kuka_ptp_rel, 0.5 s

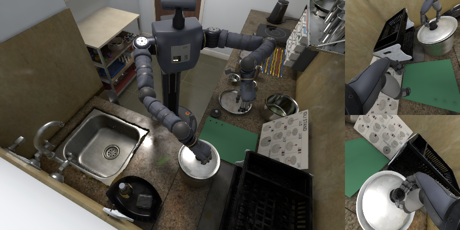R joints 74 9 -43 44 66 -74 -34, 725 -74 230, 0 0 -100, 57 82 0, 30, tips 15 24 124, 21 71 125, 4 67 125, -13 64 122, -27 66 109. L joints 94 58 -82 115 69 -75 50, 541 210 304, 0 0 -100, -98 18 0, 46, tips 15 -17 125, 24 -77 125, 7 -77 126, -10 -40 66, -21 -39 60. Torso joints 768. Base. Camera 1012 -303 1028, -56 16 -81, 26 96 1

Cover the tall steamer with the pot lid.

R: PTP_REL {A1 0.53, A2 -1.58, A3 0.17, A4 -4.65, A5 0.09, A6 1.69, A7 -2.85}
R: GRIP(15.2)
L: GRIP(45.8)
